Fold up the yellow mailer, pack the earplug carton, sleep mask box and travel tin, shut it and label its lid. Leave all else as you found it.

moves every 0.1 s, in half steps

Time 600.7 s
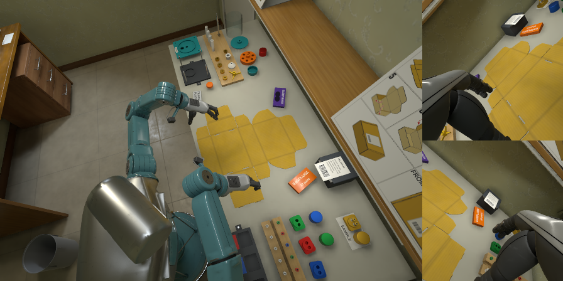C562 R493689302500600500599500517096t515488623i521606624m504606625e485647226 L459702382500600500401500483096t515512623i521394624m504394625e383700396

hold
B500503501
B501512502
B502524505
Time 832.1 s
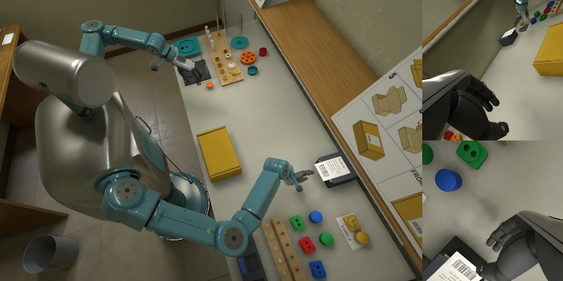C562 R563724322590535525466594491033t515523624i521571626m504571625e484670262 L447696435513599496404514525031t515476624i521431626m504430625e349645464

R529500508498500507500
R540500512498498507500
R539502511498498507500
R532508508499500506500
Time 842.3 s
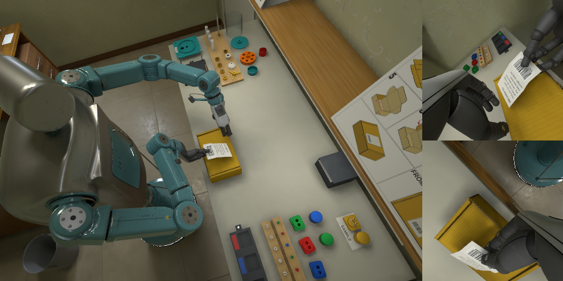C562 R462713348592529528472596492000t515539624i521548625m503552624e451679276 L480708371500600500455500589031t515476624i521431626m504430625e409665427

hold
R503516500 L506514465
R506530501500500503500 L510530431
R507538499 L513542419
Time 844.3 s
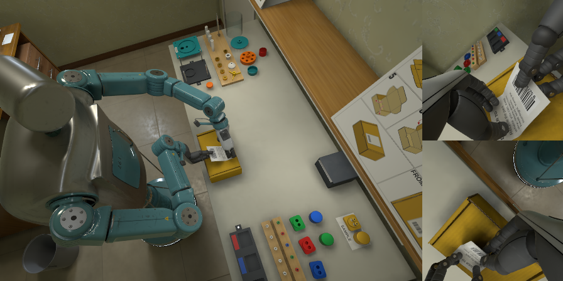C562 R464719348591531527470595491000t515536625i521550626m504552623e450680275 L483724353501600499455501589031t515476624i521430625m504431625e414673413

R501494502t500492500i500508499m500509501 Lt499501501m500496502
R503494500t500487500i500518498m500515502
R503494500t500485501i500528496m500517502
R502494499t500491500i499527495
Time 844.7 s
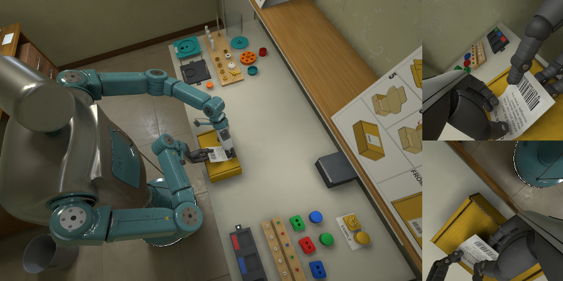C562 R465717348591531527470595491028t515524624i521568624m503567625e451680275 L483724353501600500455501589030t515476625i521429625m504431625e414673414

R500494500t500496500i499517498m501507500 Li500501500
R503494500i500499502m501504500
Ri501491504m501503500
Ri501490503 Lt499502500m500495502
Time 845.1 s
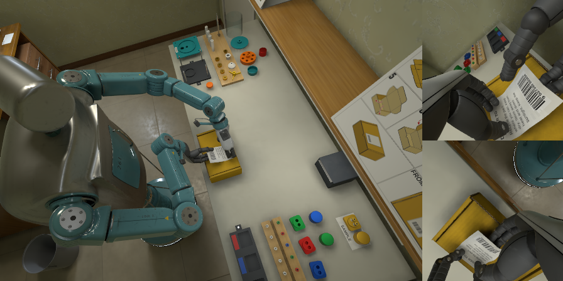C562 R465716348591531527470595491041t515520624i521579625m504574625e451679275 L483724353501600500455501589030t515476625i521430625m504431625e414672413

hold
hold
Rm500499500
Lt499502500
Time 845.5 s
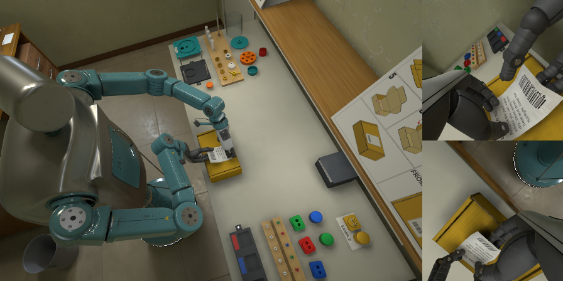C562 R465716348591531527470595491039t515520624i521574626m505575625e451679275 L483724353501600500455501589031t515476625i521430625m504431625e414673414

Lm499495502
R501500502m499499500
Lm499494502
R504500502
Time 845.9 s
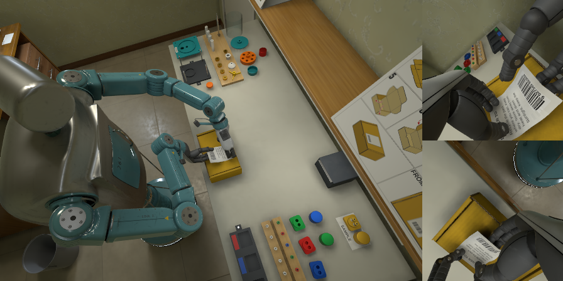C562 R465716348591531527470595491038t515520625i521573626m504573625e451679275 L483724353501600500455501589031t515477624i521430625m504431625e414673414

Rm500499500
Lm500494502
hold
Lt500501500
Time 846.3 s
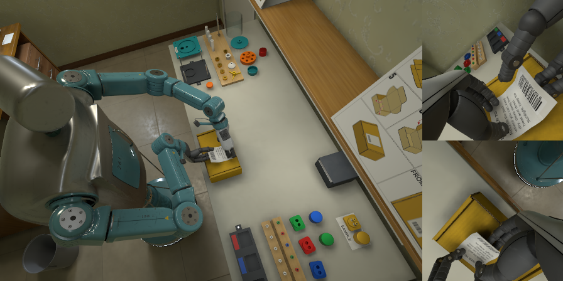C562 R465716349591531527470595491038t515520625i521573626m504573625e451679275 L483724353501600500455501589031t515477624i521430625m504430625e414673414

R497500500 Lm500494502
R486500495
R473500491m500501500
R461498482m500499499
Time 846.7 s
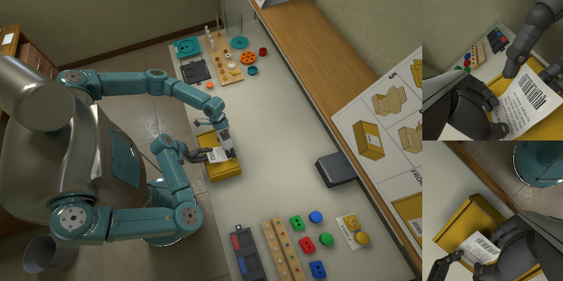C562 R463716348591531527471595491039t515520625i521573626m504575626e450680275 L483724353501600499455501589032t515477624i521430625m504430625e414673414

R457494470 Lt500499500
R485482441i500499499 Lt499499500
R520470414 Lm500498501
R540464401
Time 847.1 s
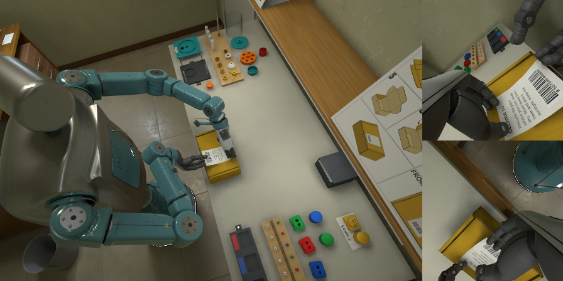C562 R459712336591531527470595491038t515520625i521573625m504573625e451679266 L483724353501600499455501589033t515477624i521430625m504427626e414673414

R541464400 Lm500499501
R541462403
R537466411 Lm500499501
R524478443 Lt499499500m500500501
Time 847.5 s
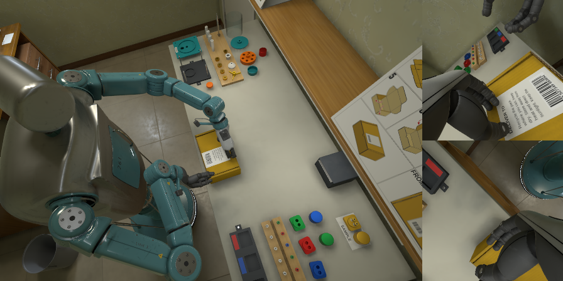C562 R467705316591531528470595491038t515520625i521573625m504573625e452670242 L483724353501600499455501589033t515477624i521430625m504428626e414673414

R508492478
hold
Lt500498500m499500500
Lm499501500
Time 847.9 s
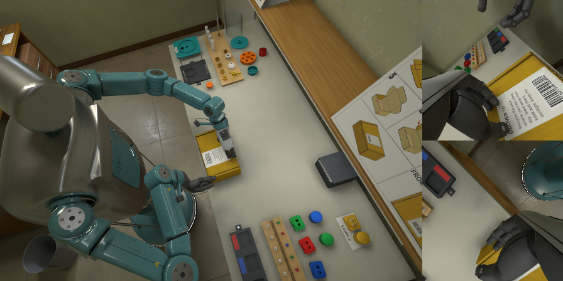C562 R468703313591531527470595491038t515520625i521573625m504573625e451668239 L483724353501600499455501589032t515477625i521430625m504428626e414673414

L498504504
L498498504501498502500m500501500
L495492506m500502500
L488488507500498500500t500501500
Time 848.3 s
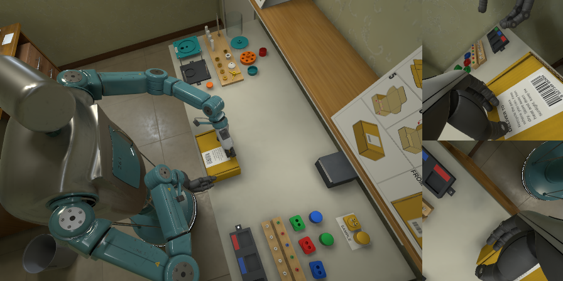C562 R469704313591531527470595491038t515520625i521573625m504573625e451668239 L482723354500600500454500589030t515475625i521430625m503430626e413672414

R500500500 L476492508m501501500
L465498514
L467504513e480500530
L481506507
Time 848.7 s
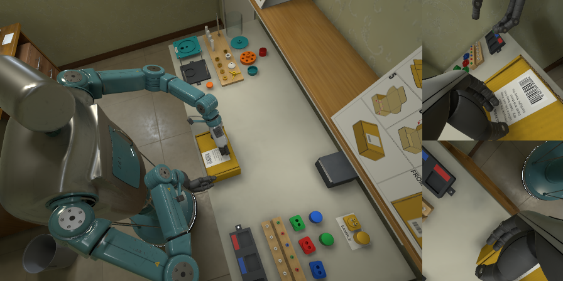C562 R469703313591531527470595491038t515520625i521573625m504573625e451668239 L476723357500600500454500589031t515476625i521430625m504430626e410673420

L494506502
L497508500
L500506500
L503502500
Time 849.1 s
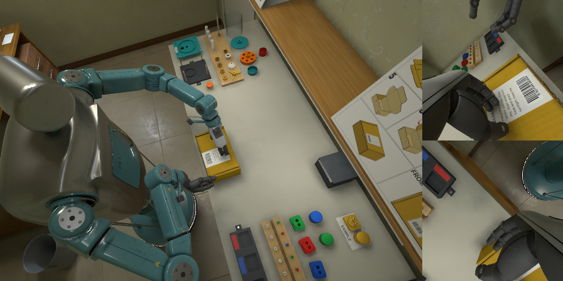C562 R469704313591531527470595491038t515520625i521573625m504573625e451668239 L476724357500600500454500589031t515476625i521430625m504430626e409673421

L507500502
L508500504
L510500503
L510500503m499499499
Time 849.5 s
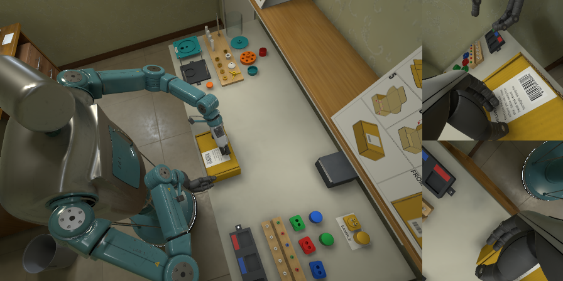C562 R469704313591531527470595491038t515520625i521573625m504573625e451668239 L477724357500600500454500589031t515476625i521430625m504431626e410673420

L508500501
L506500501
hold
L501500502
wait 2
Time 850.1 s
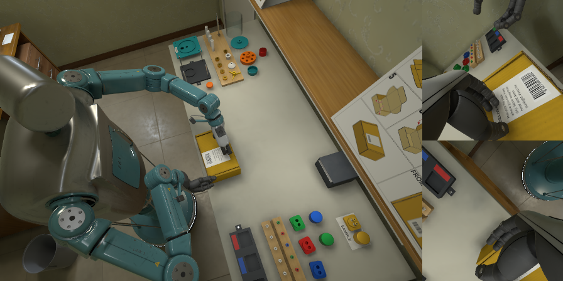C562 R469704313591531527470595491038t515520625i521573625m504573625e451668239 L478724357500600500454500589031t515476625i521430625m504430625e410673419

hold
L494500499
L489498496
L489500496500498500500
L490502497
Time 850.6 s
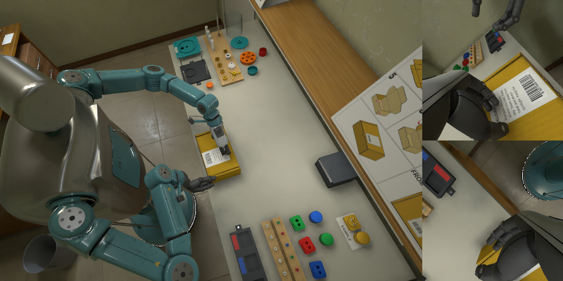C562 R469704313591531527470595491038t515520625i521573625m504573625e451668239 L477724357500600500453500588031t515476625i521430625m504430625e409673420

L493504498
L497504500
hold
L503502500
